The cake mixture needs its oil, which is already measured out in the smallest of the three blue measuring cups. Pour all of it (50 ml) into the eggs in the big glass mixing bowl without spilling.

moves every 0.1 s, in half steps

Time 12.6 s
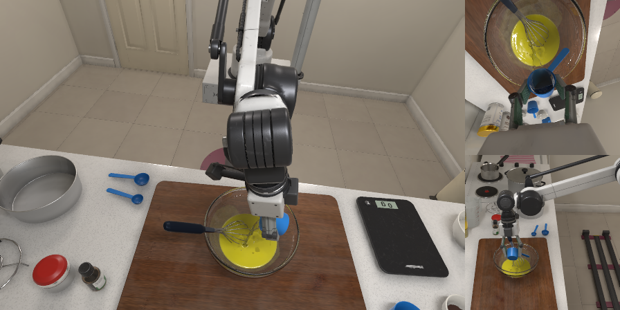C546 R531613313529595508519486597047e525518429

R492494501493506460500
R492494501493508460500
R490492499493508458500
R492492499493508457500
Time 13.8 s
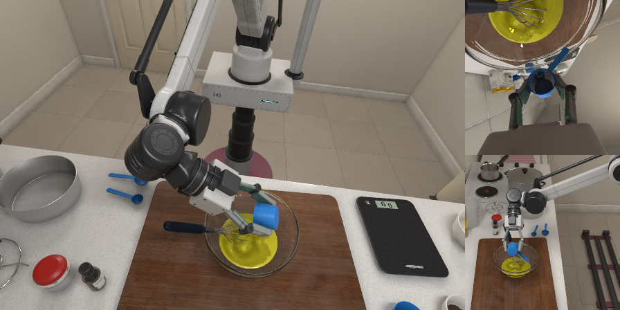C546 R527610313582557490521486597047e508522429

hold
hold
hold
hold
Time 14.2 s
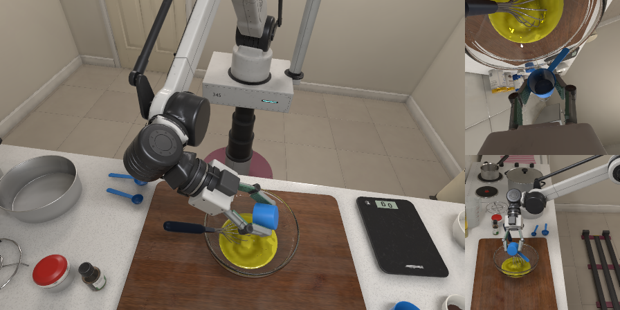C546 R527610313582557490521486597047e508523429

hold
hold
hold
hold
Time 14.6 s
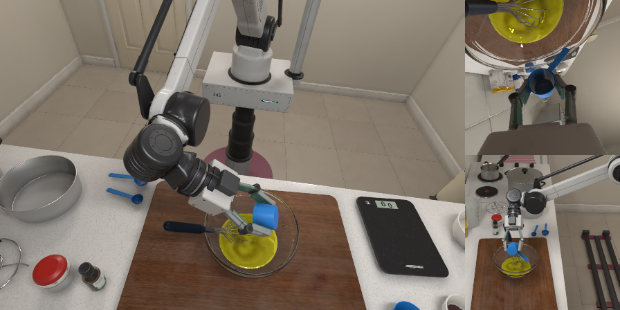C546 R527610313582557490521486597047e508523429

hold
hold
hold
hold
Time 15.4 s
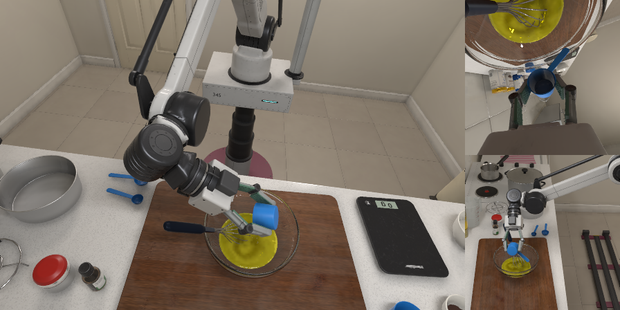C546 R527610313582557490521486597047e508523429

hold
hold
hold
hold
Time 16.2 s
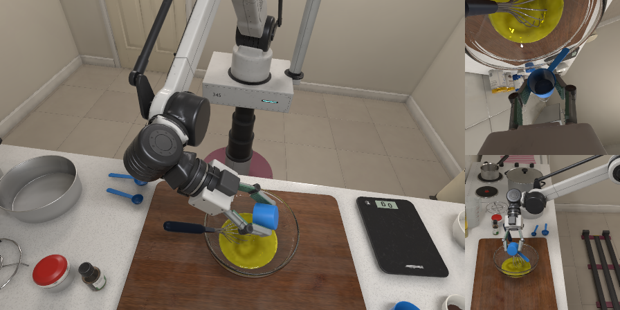C546 R527610313582557490521486597047e508523429

hold
hold
hold
hold
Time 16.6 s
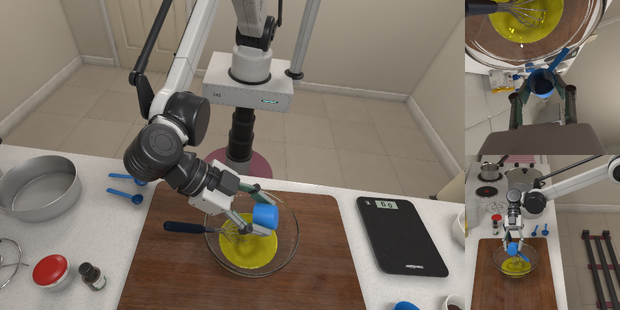C546 R527610313582557490521486597047e508523429

hold
hold
hold
hold
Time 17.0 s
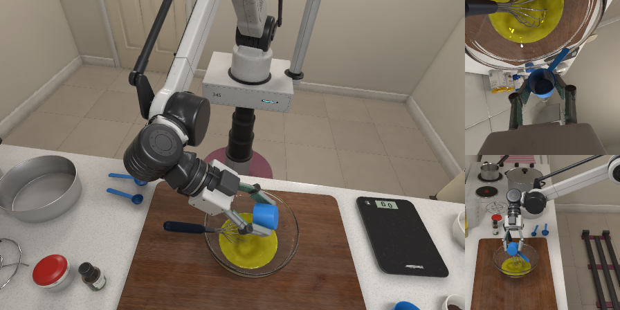C546 R527610313582557490521486597047e508523429

hold
hold
hold
hold
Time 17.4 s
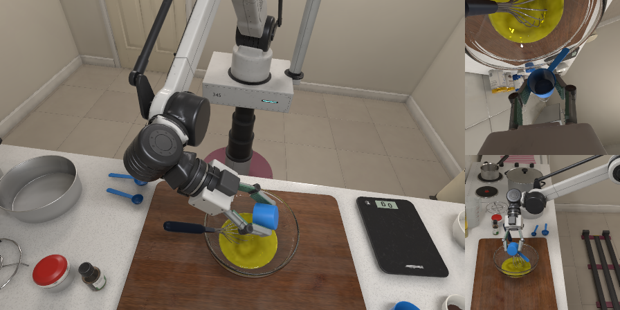C546 R527610313582557490521486597047e508523429

hold
hold
hold
hold
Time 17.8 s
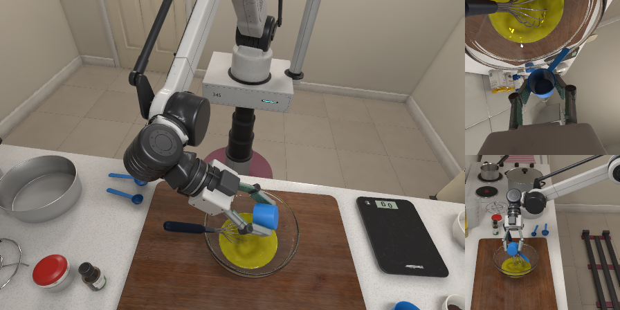C546 R527610313582557490521486597047e508523429

hold
hold
hold
hold
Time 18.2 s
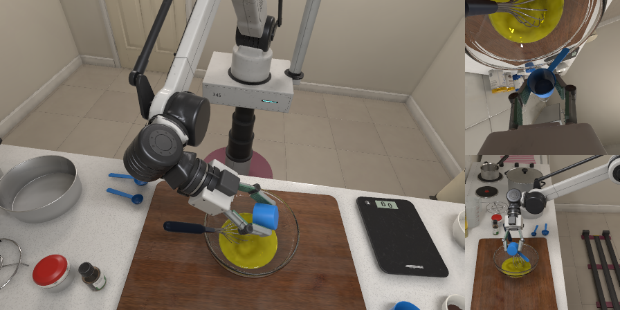C546 R527610313582557490521486597047e508523429

hold
hold
hold
hold
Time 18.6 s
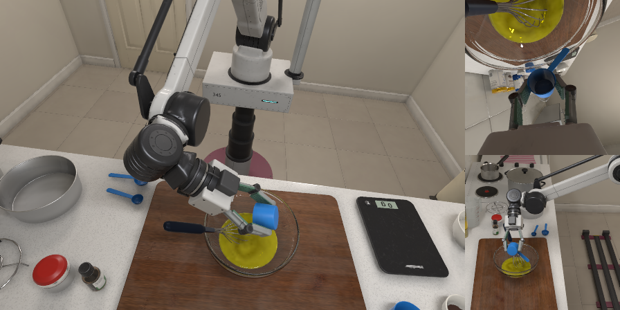C546 R527610313582557490521486597047e508523429

hold
hold
hold
hold
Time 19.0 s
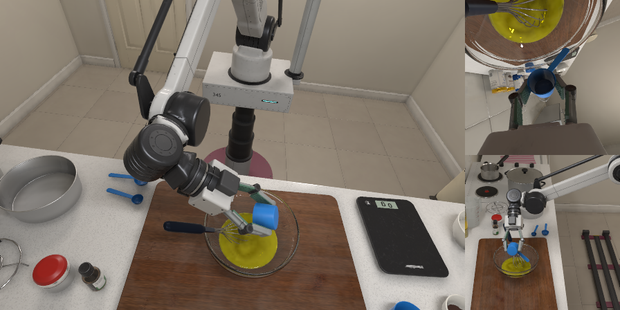C546 R527610313582557490521486597047e508523429

hold
hold
hold
hold
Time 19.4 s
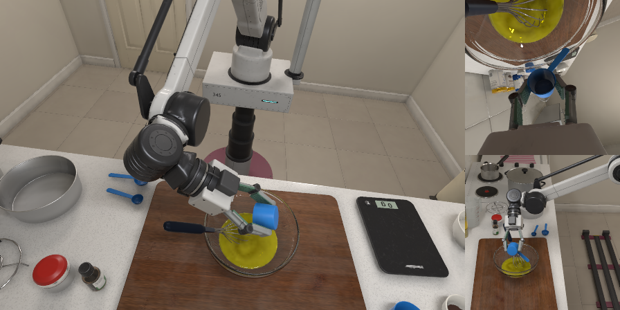C546 R527610313582557490521486597047e508523429

hold
hold
hold
hold
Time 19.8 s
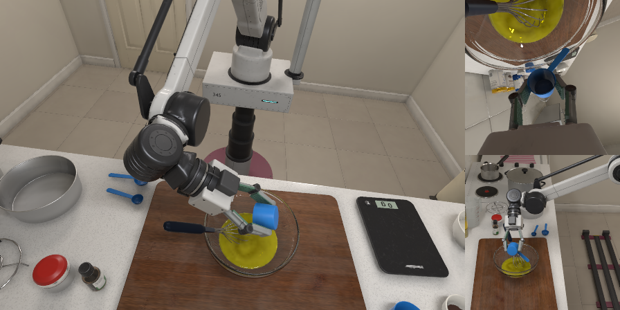C546 R527610313582557490521486597047e508523429

hold
hold
hold
hold
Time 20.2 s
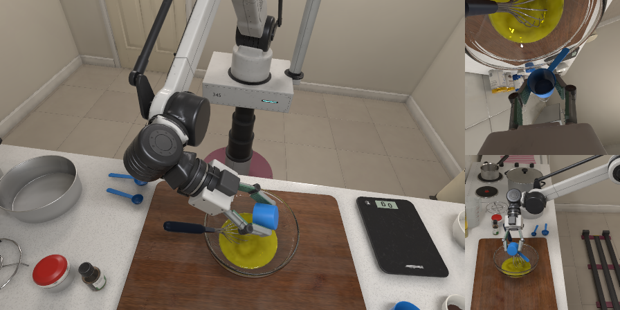C546 R527610313582557490521486597047e508523429

hold
hold
hold
hold
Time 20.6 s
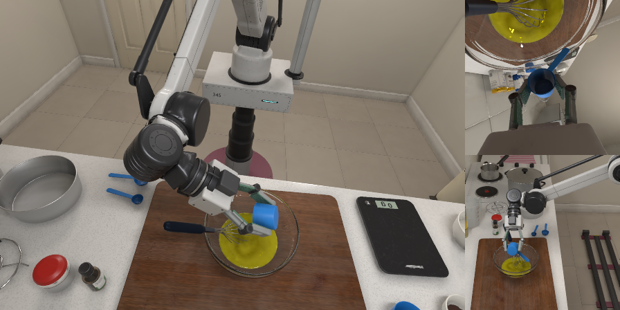C546 R527610313582557490521486597047e508523429

R502500500501498508500
R504498500504496516500
R508498499505494528500
R510498499508494533500
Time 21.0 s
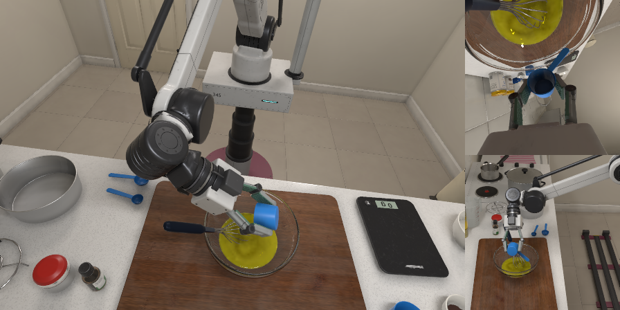C546 R527610313577563493520486597047e510521429

R512498499508494539500
R512498499509492543500
R510498499509492545500
R510500501509492547500
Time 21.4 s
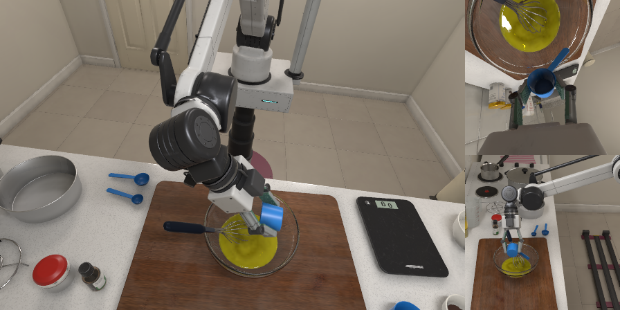C546 R529610313560580500520485597047e516519430

R510500501507492547500
R510502501507492547500
R510502501505492548500
R508504501505492546500
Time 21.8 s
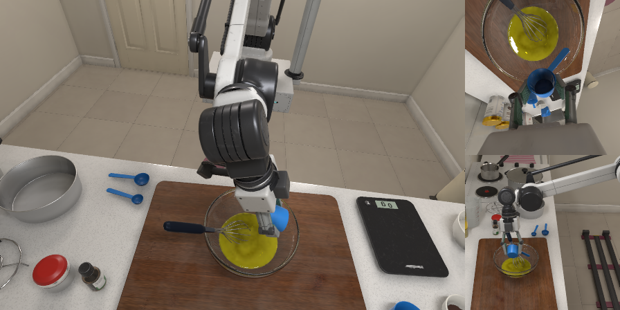C546 R531610313535594507519486597047e523518430

R508504501505492546500
R506504499505492546500
R506504499505492548500
R504504502503490548500
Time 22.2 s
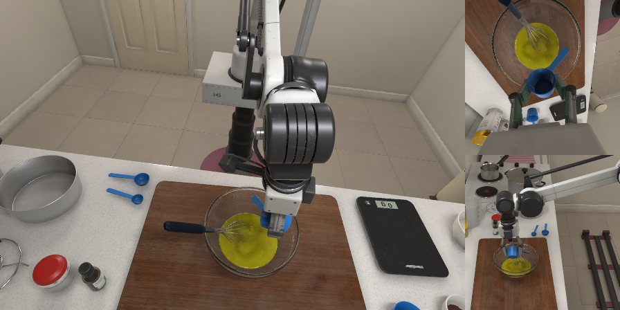C546 R532611313511599511518487597047e530518429

R497502508503490544500
R486500520503488540500
R456496539502486536500
R426494555500482534500
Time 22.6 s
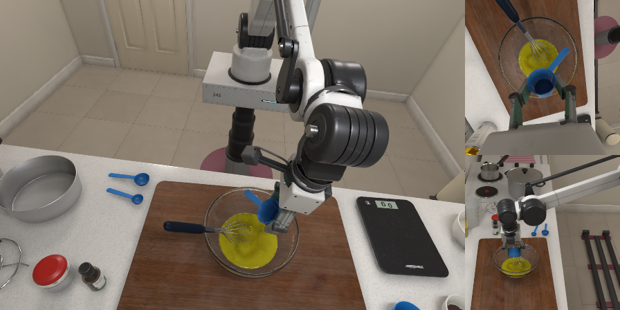C546 R530611316482597513514490598047e536517431

R401494564500478534500
R384494561498474534500
R375498552498474536500
R368498543496474537500
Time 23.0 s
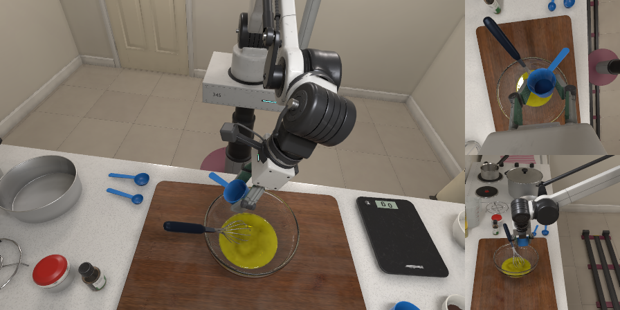C546 R511610327461592507501493600047e533508440

R365502532494474537500
R364504522492474535500
R362510512492474535500
R363514501490474535500
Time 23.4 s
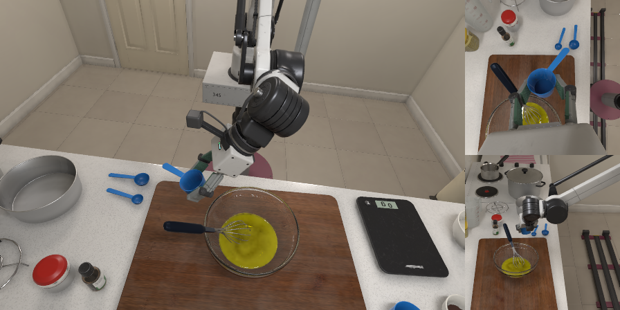C546 R487610332442581496487495599047e529504446

R364520491488474536500
R365526481486474534500
R370532473486474532500
R375542466485472530500
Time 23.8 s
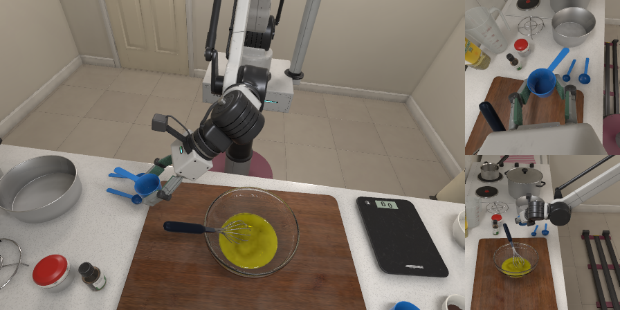C546 R463614329428567481472498596047e523506444

R385554459489472523500
R392566454492472515500
R406582448495474507500
R420594451498474500500
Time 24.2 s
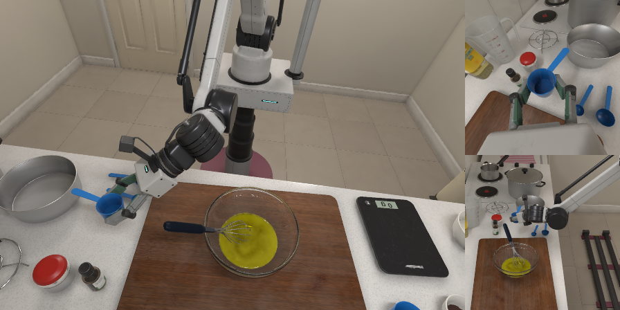C546 R444625322426557465457499590047e514514436

R443598458498478498500
R462594468500484498500
R480578480500490498500
R488560487
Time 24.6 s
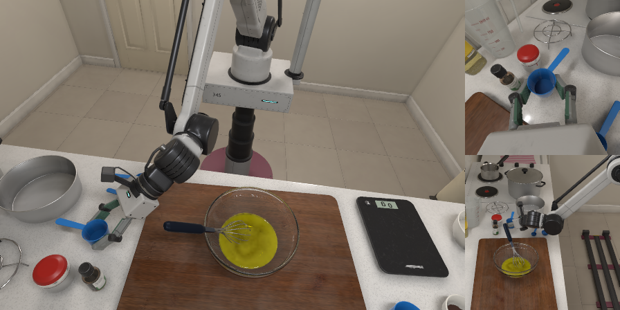C546 R436641315430557457448500585047e506525427

R495538494
R498526498
R500518500500500500500
R498514500
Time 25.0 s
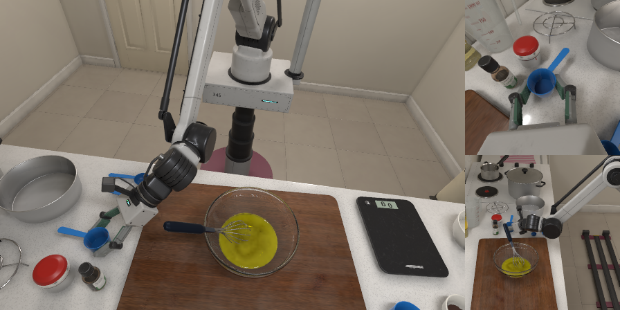C546 R435647315431558457447500585047e505529424

R500510500
hold
hold
hold
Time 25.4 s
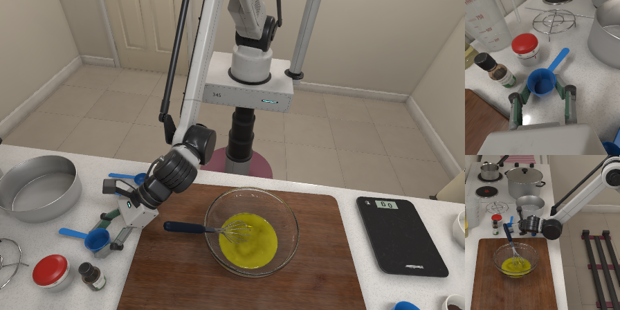C546 R435648315430557457447500585047e505529424

hold
hold
hold
hold
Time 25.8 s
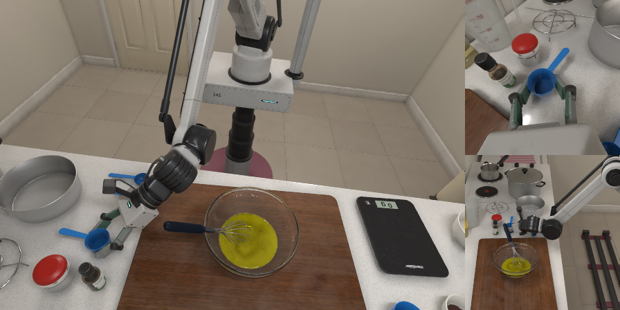C546 R435648315431557457447500585047e505529424

hold
hold
hold
R500500500500500500522
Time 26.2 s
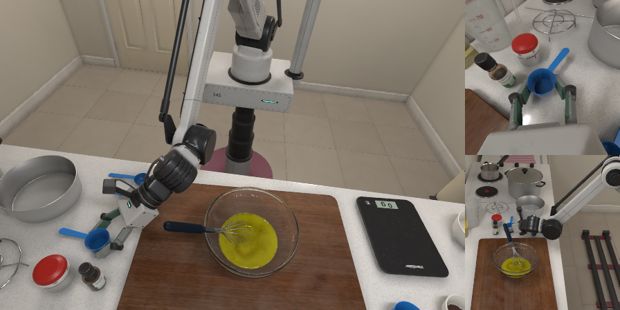C546 R435648315431557457447500585047e505529424

hold
hold
hold
hold
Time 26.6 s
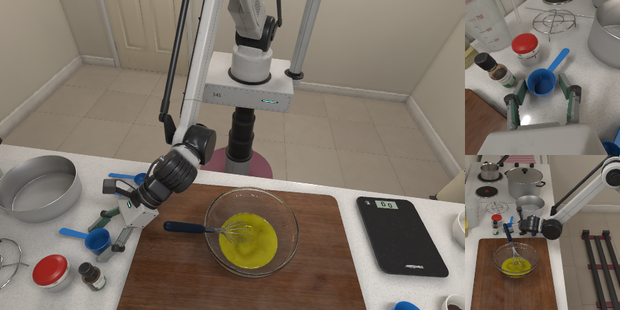C546 R435648315431557457447500585069e505529424

hold
R500498500
R506490503
R515478510
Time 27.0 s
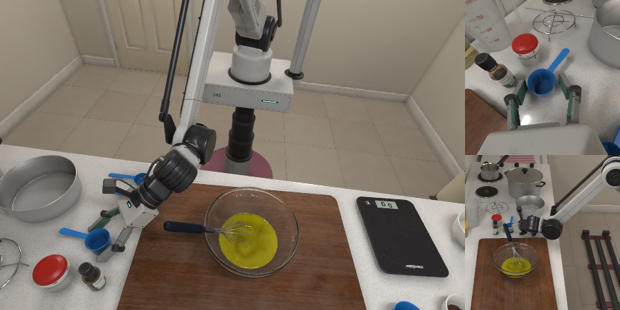C546 R435648315431557457447500585069e505529424

R530460519
R541442526
R550424531
R550410533
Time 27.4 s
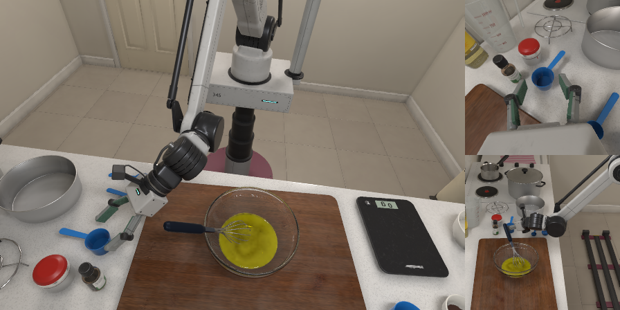C546 R441641318431558457447500585069e509521430

R548402531
R541400527
R535408522
R526422517
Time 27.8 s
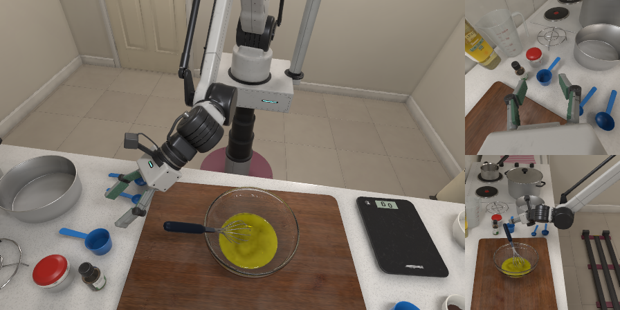C546 R450621324431558457447500585069e515509442

R517444512
R511464507
hold
R502494500
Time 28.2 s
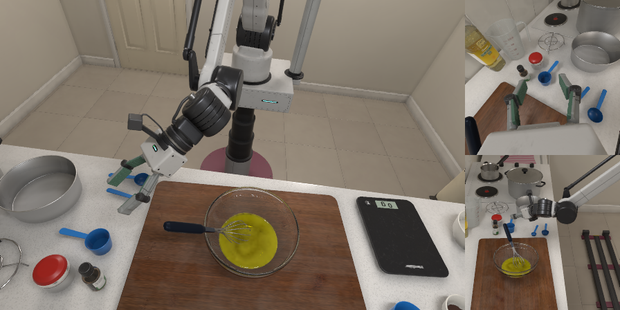C546 R452614326431558457447500585069e518504447

hold
hold
hold
hold
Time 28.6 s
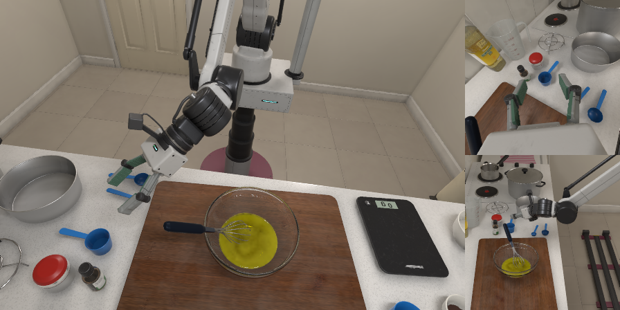C546 R452613325431557457447500585069e518504447

hold
hold
hold
hold
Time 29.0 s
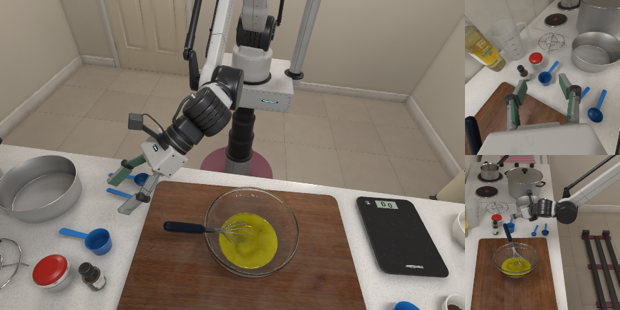C546 R452614325431557457447500585069e518504447

hold
hold
hold
hold
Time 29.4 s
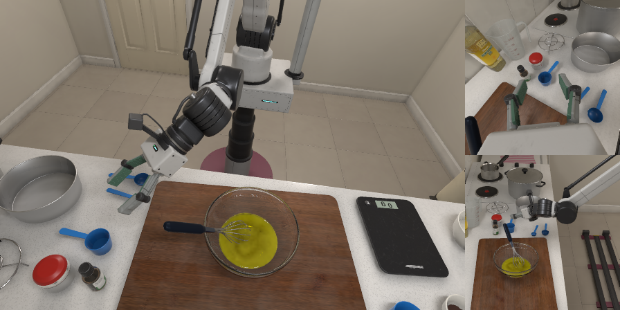C546 R452614325431557457447500585069e518504447

hold
hold
hold
hold
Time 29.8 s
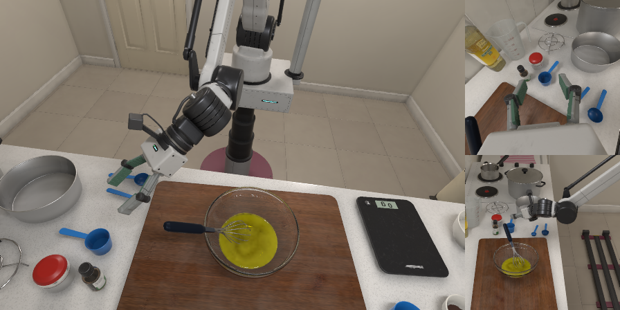C546 R452614325431557457447500585069e518504447

hold
hold
hold
hold
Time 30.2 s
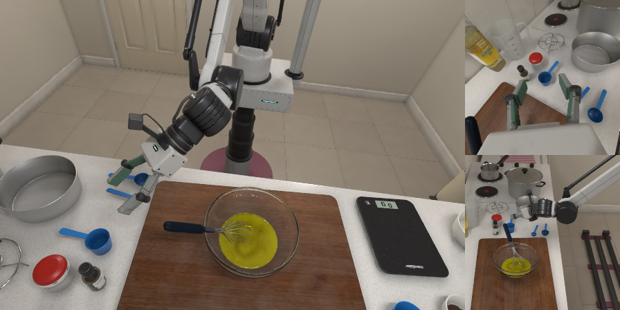C546 R452614325431557457447500585069e518504447

hold
hold
hold
hold
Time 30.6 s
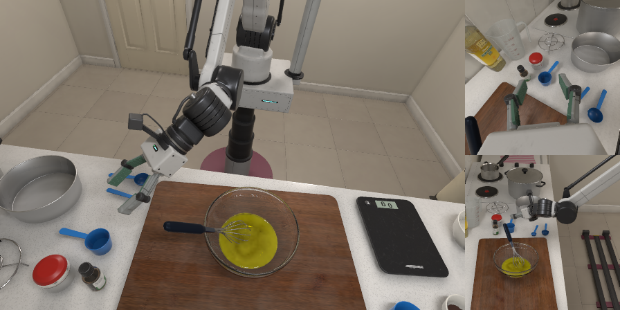C546 R452614325431557457447500585069e518504447

done
